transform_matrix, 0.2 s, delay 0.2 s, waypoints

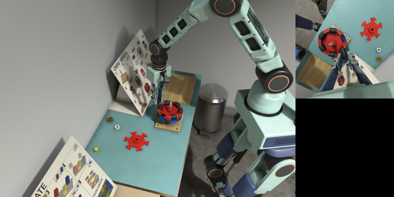R 430 -206 136, 1 -1 -100, 87 49 0, 21. Base. Camera 603 796 996, -10 -76 -65, -99 12 0
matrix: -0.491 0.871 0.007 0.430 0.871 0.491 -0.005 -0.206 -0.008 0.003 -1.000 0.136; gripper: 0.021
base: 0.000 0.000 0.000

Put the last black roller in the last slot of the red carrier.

matrix: -0.610 0.792 0.006 0.413 0.792 0.610 -0.004 -0.149 -0.007 0.003 -1.000 0.128; gripper: 0.000
